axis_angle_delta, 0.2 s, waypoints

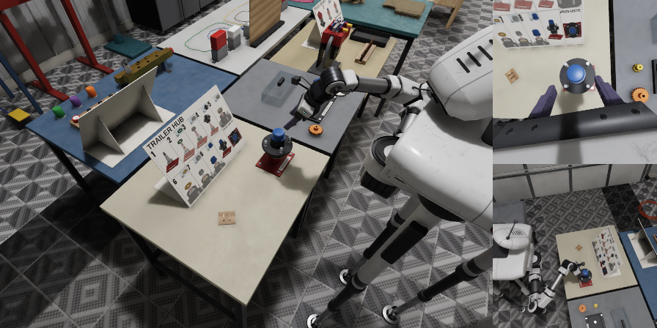R 614 -45 254, 47 18 -87, 37 -93 1, 73. Base. Camera 192 643 944, 44 -47 -77, -73 -68 0

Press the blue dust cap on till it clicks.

position: -1.3 -0.5 3.5; rotation: 0.22 0.97 0.08 0.2
base: 0.0 0.0 0.0
